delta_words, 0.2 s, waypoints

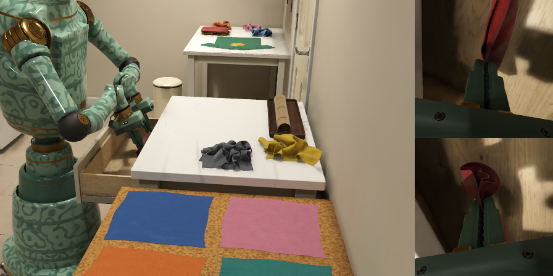R -233 695 1591, 42 90 -3, -90 43 9, 3. L -220 698 1758, 43 90 -3, -90 43 9, 3. Base. Camera 1461, 1 38 92, 100 -2 0

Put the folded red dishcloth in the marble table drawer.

R down 5 tipaway 0 close 3 L down 5 tipaway 0 close 3
